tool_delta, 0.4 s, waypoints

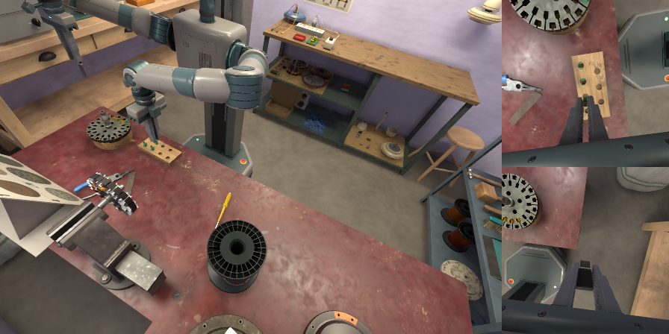R -669 518 972, 0 100 0, -89 -1 46, 25. L -293 648 672, -1 100 0, 49 0 87, 9. Base. Camera 747, 10 75 65, 99 -13 0

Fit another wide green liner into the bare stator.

R500500500500500500491 L661528487500499509499 B500500500
